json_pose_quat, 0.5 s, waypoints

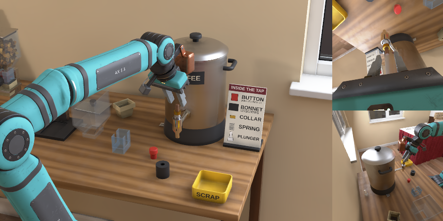R 433 -216 1012, 38 -22 -90, 51 86 0, 35. Base. Camera -1035 -331 1731, 89 9 -46, 9 -100 -2
{"arm": {"position": [0.433, -0.216, 1.012], "rotation": [0.219, 0.257, 0.939, -0.059], "gripper": 0.035}, "base": [0.000, 0.000, 0.000]}

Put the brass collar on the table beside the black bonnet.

{"arm": {"position": [0.434, -0.217, 0.981], "rotation": [0.225, 0.254, 0.939, -0.063]}}
